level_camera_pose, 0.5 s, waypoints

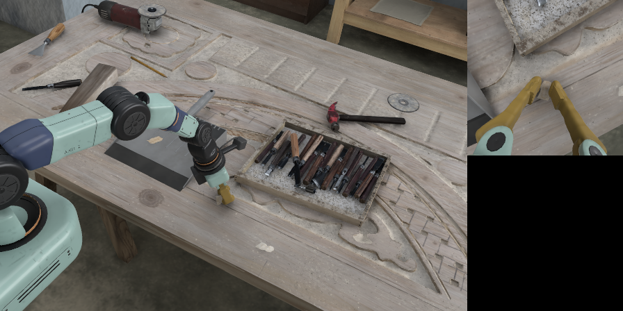R 35 818 742, 32 94 12, 36 0 -93, 16. Camera 1488, 5 68 73, 100 -7 0
R509705435532594512536500407016

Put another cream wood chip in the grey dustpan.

R510706433532594512536500407016
